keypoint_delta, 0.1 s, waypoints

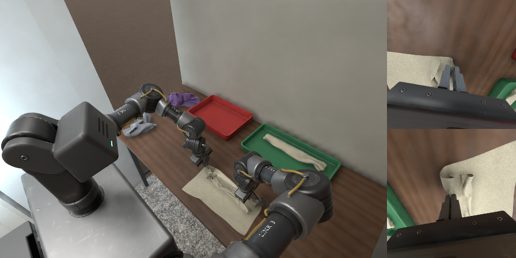R 170 881 466, 17 97 16, -71 23 -67, 2. L -18 881 663, 17 97 16, 71 -24 66, 8. Base. Camera 1755, -6 68 73, 100 9 0

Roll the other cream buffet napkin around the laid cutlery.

R476502476515492515522493521 L476501477515492514522495521 B500500500
